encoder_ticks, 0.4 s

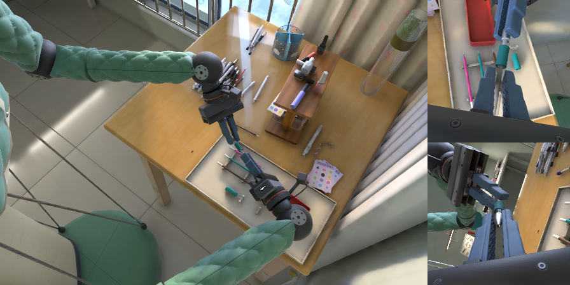R joints 9 9 -17 82 100 -90 145, 624 7 903, -26 97 -2, 53 13 -84, 11. L joints 2 23 -23 111 55 -71 131, 605 77 904, 18 -68 -71, -97 -25 0, 11. Torso joints 933. Base. Camera 417 -333 1682, 15 46 -87, 96 -28 2
2151,2154,1855,2986,3190,1028,3701,11,2070,2315,1790,3310,2679,1243,3543,11,933,0,0,2048

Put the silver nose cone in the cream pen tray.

2145,2132,1883,2987,3163,1006,3154,0,2070,2315,1790,3310,2680,1243,3542,0,934,0,0,2048
